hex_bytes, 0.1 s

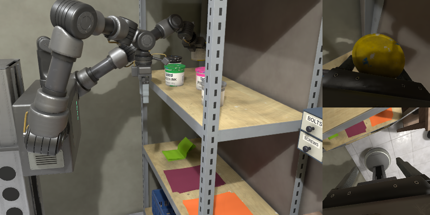R -65 341 1130, 0 100 0, 16 0 -99, 110. L 209 257 1677, 43 58 70, 85 0 -52, 88. Camera 1407, 0 33 95, 100 0 0

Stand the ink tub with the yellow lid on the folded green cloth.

80080080080080080000084C7FF77274980087E3F2
